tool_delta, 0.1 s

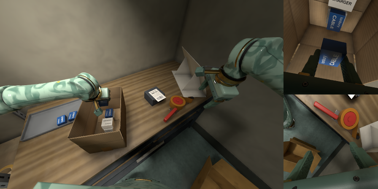R 274 298 284, 2 96 27, 6 -27 96, 80. L -211 387 347, -8 86 50, -99 0 -15, 44. Base. Head 3 45. Camera 580, 0 71 71, 100 0 0

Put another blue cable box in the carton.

R500500500 L531501552500500500490 B500500500
